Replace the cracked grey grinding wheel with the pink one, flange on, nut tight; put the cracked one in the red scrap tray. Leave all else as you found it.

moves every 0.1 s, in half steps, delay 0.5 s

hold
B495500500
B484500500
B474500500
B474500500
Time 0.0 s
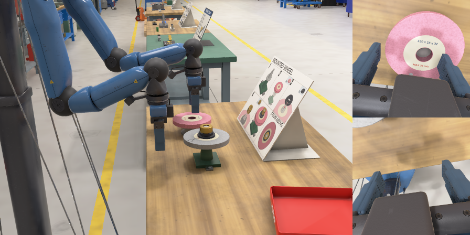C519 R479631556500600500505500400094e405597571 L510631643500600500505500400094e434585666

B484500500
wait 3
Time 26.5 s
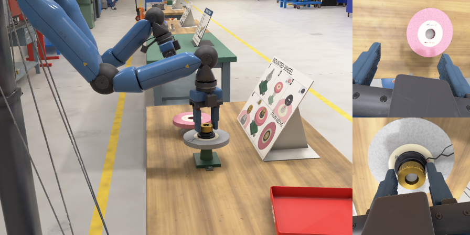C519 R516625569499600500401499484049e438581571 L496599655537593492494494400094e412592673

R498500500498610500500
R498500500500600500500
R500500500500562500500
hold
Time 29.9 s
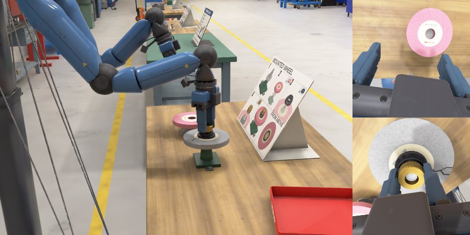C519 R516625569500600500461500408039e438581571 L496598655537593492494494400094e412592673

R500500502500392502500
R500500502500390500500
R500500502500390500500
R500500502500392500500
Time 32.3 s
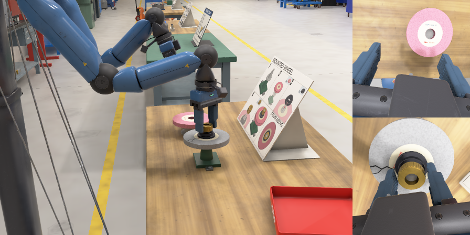C519 R516625569499600500587500550049e438581571 L496599655537593492494494400094e412592673

R500500500500602500500
R500498500498602500500
R500498500498600500500
R500500500500600500500
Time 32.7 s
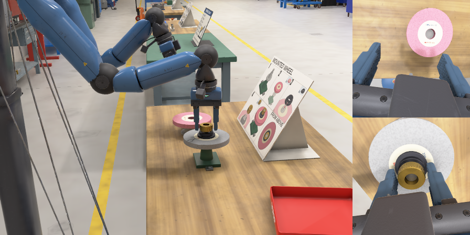C519 R516625569499600500597501474049e438581571 L496599655537593492494494400094e412592673

R500500500500602500500
R500498500500602500500
R498498500500600500500
R498500500500600500500
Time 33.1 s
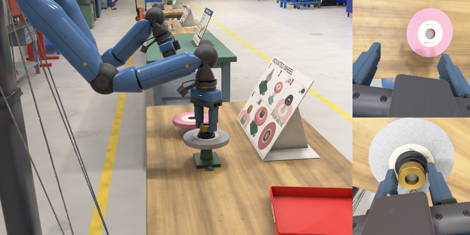C519 R516625569499600500551500414049e438581571 L496599655537593492494494400094e412592673

R500500500500602500500
R500500500500602500500
R500500500500600500500
R500500500498600500500
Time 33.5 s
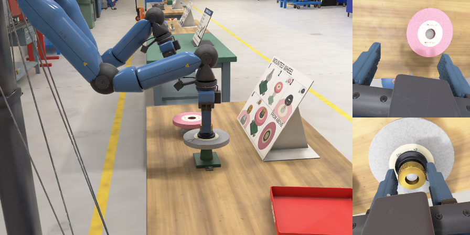C519 R516625569499600500476500403049e438581571 L496599655537593492494494400094e412592673

R500498500498602500500
R498498502500594500500
R498500500500558500500
R500500500
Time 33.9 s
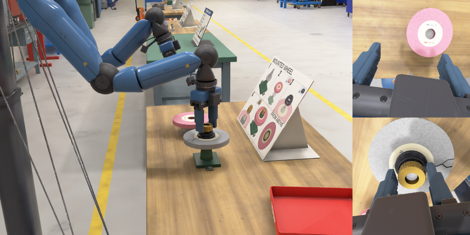C519 R516625569499600500414499448049e438581571 L496599655537593492494494400094e412592673

hold
R500500500500500498460
R500500500500500500460
R498498500500500500460
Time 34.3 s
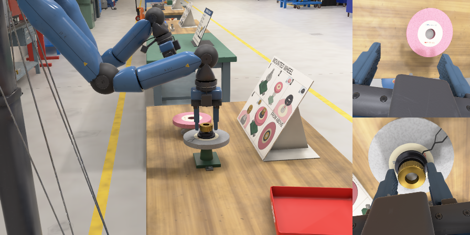C519 R516625569499600500401499516049e438581571 L496599655537593492494494400094e412592673

hold
R500500500500500500460
R500500500500500500490
R500500500500500500490
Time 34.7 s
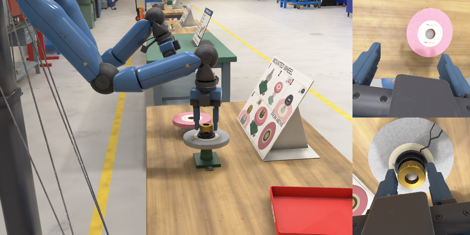C519 R516625569500600500402500520049e438581571 L496599655537593492494494400094e412592673

R500500500500500500490
hold
hold
hold
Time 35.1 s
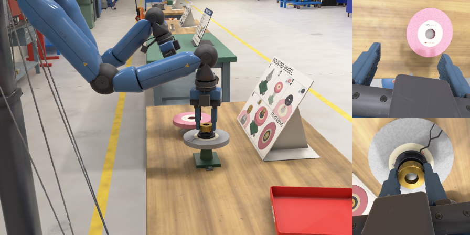C519 R516625569500600500402500520039e438581571 L496599655537593492494494400094e412592673

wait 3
R498502500
hold
hold
R500502500500456500500
R500502500500414500500
R500502500500400500500
R500500500500398500500
R500500500500398500500
R500500500502398500500
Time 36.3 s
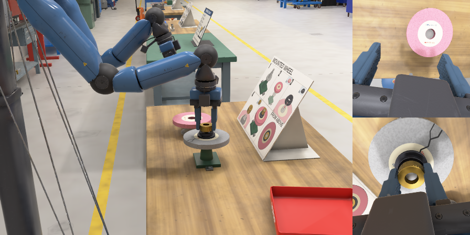C519 R516625569500600500400500507039e438581571 L496599655537593492494494400094e412592673

R500500500502398500500
R500500500500398500500
R500500500500398500500
R500498502500398500500
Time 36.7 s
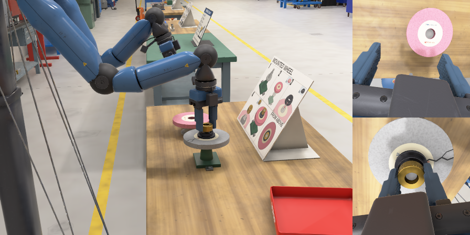C519 R516625569500600500424500435039e438581571 L496599655537593492494494400094e412592673

R500498502500400500500
R500498502502400500500
R500498502502398500500
R500498502500398500500
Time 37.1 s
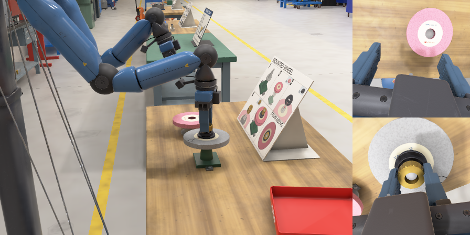C519 R516625569500600500482500402039e438581571 L496598655537593492494494400094e412592673

R500498502500398502500
R500498502502398502500
R500496502502398500500
R500496502500400500500
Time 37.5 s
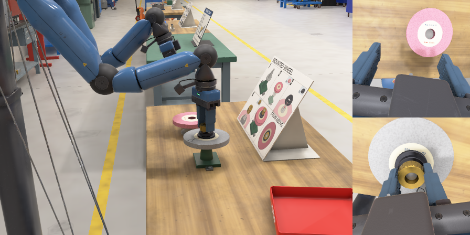C519 R516624569500600500564500423039e438581571 L496599655537593492494494400094e412592673

R500496502500400500500
R500496502500398500500
R500496502500398502500
R498496502500398502500
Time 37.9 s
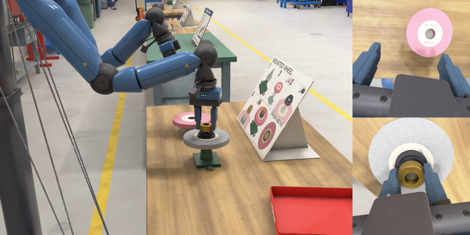C519 R516624569500600500598500481039e438581571 L496599655537593492494494400094e412592673

R498496502500398500500
R498494502500406500500
R500496502500442500500
hold
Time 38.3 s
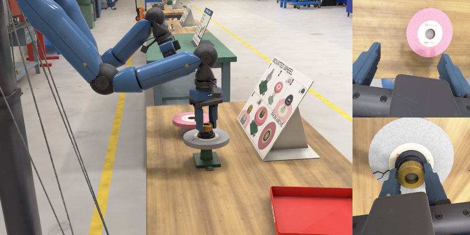C519 R516624569500600500578500563039e438581571 L496599655537593492494494400094e412592673

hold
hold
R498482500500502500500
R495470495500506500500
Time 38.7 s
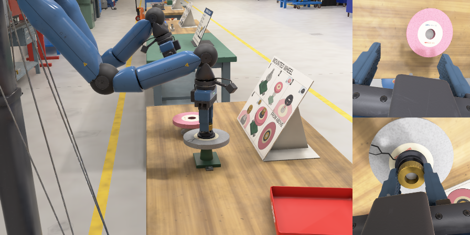C519 R516624569500600499525501597039e438581571 L497599655537593492494494400094e412592673

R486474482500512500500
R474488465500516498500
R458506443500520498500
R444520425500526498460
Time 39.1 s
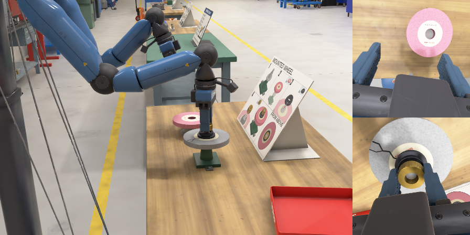C519 R516623569500600500525500597039e438581571 L497599655537593492494494400094e412592673

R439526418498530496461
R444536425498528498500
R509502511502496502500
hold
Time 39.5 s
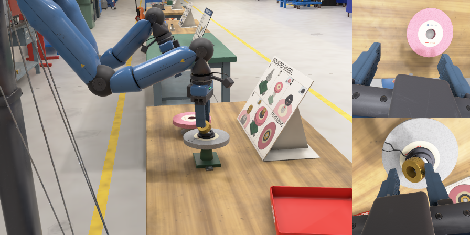C519 R511620562501600500536500593039e434584568 L496599655537593492494494400094e412592673

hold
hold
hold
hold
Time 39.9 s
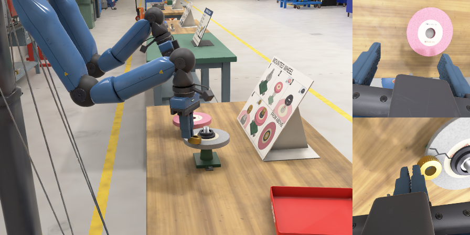C519 R503622552504600501547497588000e427587565 L496598654537593492493494400094e412592673

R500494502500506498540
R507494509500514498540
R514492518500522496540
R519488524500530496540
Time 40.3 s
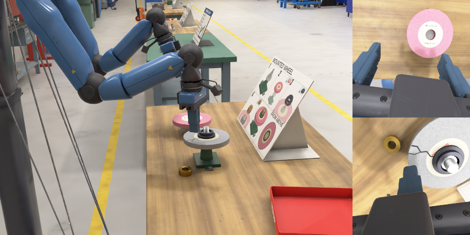C519 R506621555503600501545498590000e429586566 L497599655537593492494494400094e412592673

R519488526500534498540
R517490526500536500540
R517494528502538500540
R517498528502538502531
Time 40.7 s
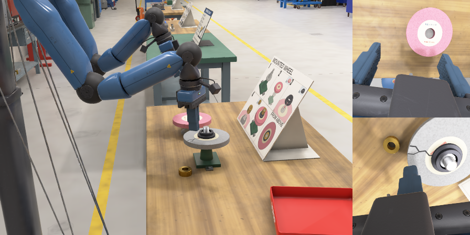C519 R507619556505600500553497585000e429586566 L496598655537593492494494400094e412592673

R517502526502538504500
R517506524502538504500
R512514520502536504500
R508518515502536504500
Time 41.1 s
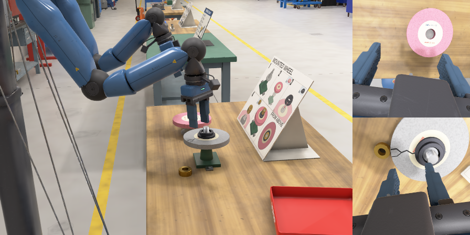C519 R512618563506600499575496567058e433584569 L496599655537593492494494400094e412592673

R503524508502536502500
R502528504502536500500
R500526502500528500500
R500522500500520500500
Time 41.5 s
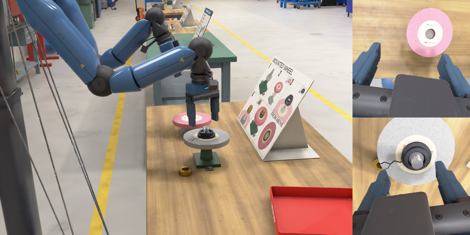C519 R515619568502600499591498542075e437582571 L497599655537593492494494400094e412592673

R498522500
R500522500500502500500
R500514500
hold
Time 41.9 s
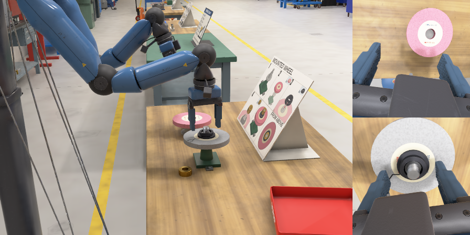C519 R516625569501600500598499518075e437582571 L496599655537593492494494400094e412592673

hold
R498500500500500500460
R498500500500500500460
R500498500500500500460
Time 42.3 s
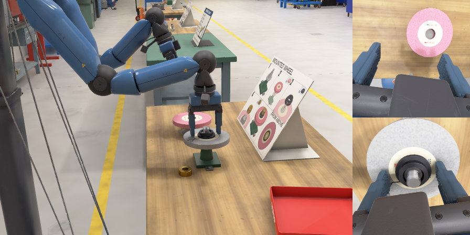C519 R516629569500600500599500513075e436582571 L496599655537593492494494400094e412592673

hold
hold
R498500500500500500460
R496500500500500500490
R496500500500500500490
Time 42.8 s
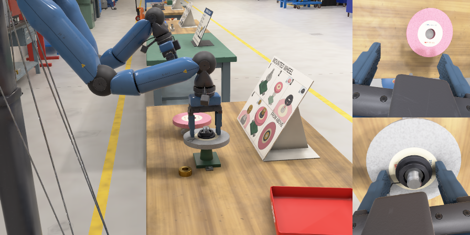C519 R516630569500600500599500513075e436582571 L496599655537593492494494400094e412592673

R496500500500500500490
hold
hold
hold
